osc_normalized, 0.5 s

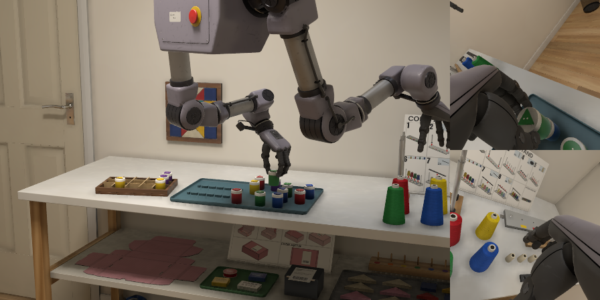R 576 -267 263, 0 0 -100, 100 0 0, 96, tips 15 -12 123, 26 105 124, 5 106 125, -16 106 122, -40 102 103. L 403 206 123, 0 0 -100, -12 99 0, 31, tips 15 -23 124, 23 -70 125, 5 -68 125, -12 -42 56, -28 -40 51. Base. Camera -960 -1298 610, 60 78 -20, 79 -61 0

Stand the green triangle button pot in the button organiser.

[0.000, 0.000, 0.000, 0.000, 0.000, 0.000, -1.00, 0.000, 0.000, 0.000, 0.000, 0.000, 0.000, 0.000, 0.000, 0.000, 0.000, 0.000, 0.000, 0.000, 0.000, 0.000, -0.160, 0.265, 0.004, -0.003, -0.002, 0.577, 0.67, 0.000, 0.000, 0.000, 0.000, 0.000, 0.000, 0.000, 0.000, 0.000, 0.000, 0.000, 0.000, 0.000, 0.000, 0.000, 0.000, 0.000, 0.000]
